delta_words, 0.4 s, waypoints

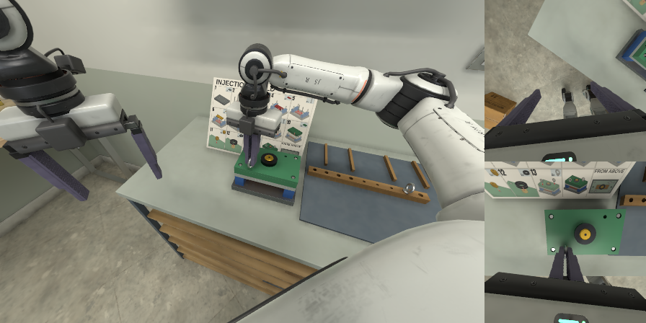R 27 345 357, 0 100 0, 89 0 -46, 7. L -250 265 209, 0 100 0, 92 0 40, 128. Base. Camera 488, 0 70 71, 100 0 0

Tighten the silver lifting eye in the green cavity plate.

R cw 51 close 7 L right 0 B500500500
